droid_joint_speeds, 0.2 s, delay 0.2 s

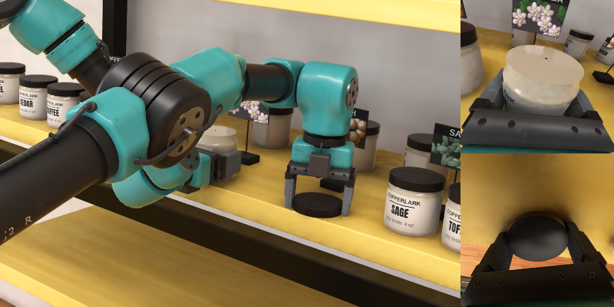R joints -15 71 34 -20 81 -14, 838 -97 12, 0 0 -100, 55 -83 0, 82. L joints -15 54 94 27 -65 146, 807 127 37, 98 18 0, 18 -98 0, 80. Camera -61 -823 425, 66 69 -28, 74 -67 7

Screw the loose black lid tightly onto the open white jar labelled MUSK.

[-0.01, 0.01, -0.10, 0.01, 0.09, -0.02, 0.26, -0.01, -0.03, 0.00, 0.02, 0.02, -0.02, 0.25]
